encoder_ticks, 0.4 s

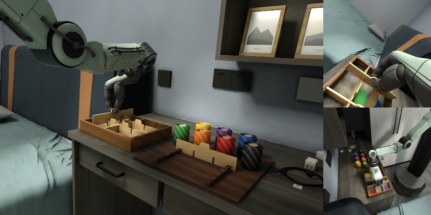R joints 14 45 49 41 -87 -82, 760 -29 92, 6 6 -100, 38 92 8, 0, tips 20 47 149, 31 66 150, 8 66 150, -13 52 67. Torso joints 626. Camera -85 -465 311, 94 27 -21, 29 -96 6
2211,2562,2611,2510,1061,1112,0,20,47,149,31,66,150,8,66,150,-13,52,67,626

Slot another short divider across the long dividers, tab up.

2210,2563,2566,2510,1099,1081,0,21,57,146,30,62,148,8,61,147,-13,51,68,626
